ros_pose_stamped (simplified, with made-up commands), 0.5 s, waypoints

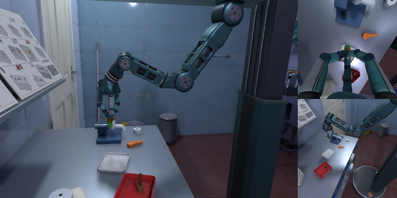R 584 84 177, 1 0 -100, -98 21 -1, 6, tips 0 -11 152, 10 6 152, -10 6 152. Base. Camera 438 945 458, -3 -97 -24, -100 2 1
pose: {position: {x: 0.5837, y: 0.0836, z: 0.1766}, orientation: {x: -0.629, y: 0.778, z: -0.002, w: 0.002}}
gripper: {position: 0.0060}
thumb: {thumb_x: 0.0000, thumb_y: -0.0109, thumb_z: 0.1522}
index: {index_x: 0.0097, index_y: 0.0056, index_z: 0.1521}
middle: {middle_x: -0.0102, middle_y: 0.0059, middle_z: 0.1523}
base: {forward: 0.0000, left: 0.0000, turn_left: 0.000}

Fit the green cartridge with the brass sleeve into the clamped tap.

pose: {position: {x: 0.6004, y: -0.0718, z: 0.1785}, orientation: {x: -0.505, y: 0.863, z: 0.000, w: 0.000}}
gripper: {position: 0.0000}
thumb: {thumb_x: 0.0000, thumb_y: 0.0039, thumb_z: 0.1441}
index: {index_x: -0.0083, index_y: -0.0048, index_z: 0.1399}
middle: {middle_x: 0.0088, middle_y: -0.0046, middle_z: 0.1392}
